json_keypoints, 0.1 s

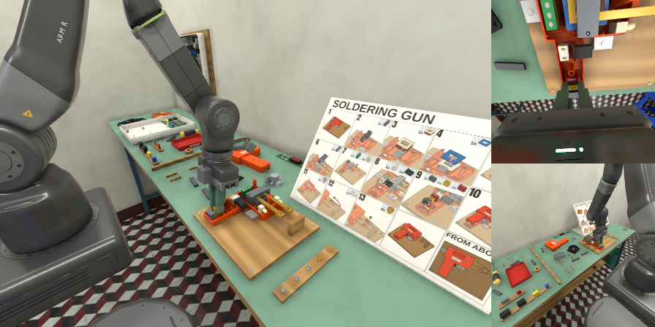R 378 -131 52, -14 0 -99, 0 -100 0, 17. Base. Camera 179 -540 402, 52 72 -47, 79 -61 -5
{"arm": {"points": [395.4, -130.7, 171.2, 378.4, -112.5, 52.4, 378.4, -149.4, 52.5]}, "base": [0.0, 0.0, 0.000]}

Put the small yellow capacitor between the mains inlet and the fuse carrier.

{"arm": {"points": [395.2, -131.0, 169.8, 378.2, -107.6, 51.0, 378.1, -154.6, 51.0]}, "base": [0.0, 0.1, 0.000]}
